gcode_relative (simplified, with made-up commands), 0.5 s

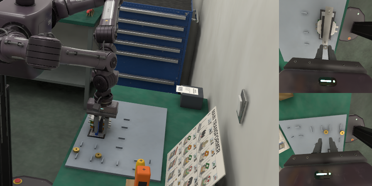R 423 -206 147, 0 0 -100, -100 -1 0, 24. L 380 62 149, -1 0 -100, -100 -3 1, 16. Base. Camera 618 -1462 975, -5 89 -46, 99 11 12

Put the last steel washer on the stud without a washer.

T1 G91 G1 X0.0 Y0.4 Z0.1
T2 G91 G1 X1.8 Y-2.7 Z-12.4 A-0.2 B0.0 C-1.5 S9.2
